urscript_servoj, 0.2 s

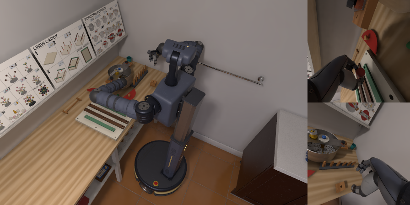R joints 113 79 -96 140 69 -95 85, 410 -315 1123, 0 1 -100, 89 -46 0, 45, tips 15 17 124, 24 77 125, 6 77 125, -10 40 66, -21 39 59. L joints 85 15 -111 95 43 -102 84, 549 128 929, -5 57 -82, -99 -16 -5, 6, tips 15 -32 124, 16 -62 125, 7 -45 63, -10 -41 56, -22 -41 51. Torso joints 742. Base. Camera -334 761 2090, 36 -56 -75, -79 -60 7
servoj([1.9668, 1.3705, -1.6677, 2.4416, 1.1997, -1.6609, 1.4905]) # right
rq_move(136) # right
set_thumb([0.015, 0.017, 0.124]) # right
set_index([0.024, 0.077, 0.125]) # right
set_middle([0.006, 0.077, 0.125]) # right
set_ring([-0.010, 0.040, 0.066]) # right
set_little([-0.021, 0.039, 0.059]) # right
servoj([1.4865, 0.2641, -1.9362, 1.6513, 0.7557, -1.7757, 1.4605]) # left
rq_move(239) # left
set_thumb([0.015, -0.032, 0.124]) # left
set_index([0.016, -0.062, 0.125]) # left
set_middle([0.007, -0.045, 0.063]) # left
set_ring([-0.010, -0.041, 0.056]) # left
set_little([-0.022, -0.041, 0.051]) # left
set_torso([0.742])
set_base([0.000, 0.000, 0.0000])

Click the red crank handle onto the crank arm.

servoj([1.9659, 1.3704, -1.6685, 2.4423, 1.1981, -1.6607, 1.4916]) # right
set_index([0.024, 0.076, 0.125]) # right
set_middle([0.006, 0.076, 0.125]) # right
servoj([1.4827, 0.3327, -1.8825, 1.7122, 0.7492, -1.6841, 1.5356]) # left
rq_move(255) # left
set_thumb([0.018, -0.048, 0.119]) # left
set_index([0.018, -0.047, 0.120]) # left
set_ring([-0.010, -0.043, 0.055]) # left
set_little([-0.021, -0.041, 0.051]) # left
set_base([0.000, 0.000, -0.0001])
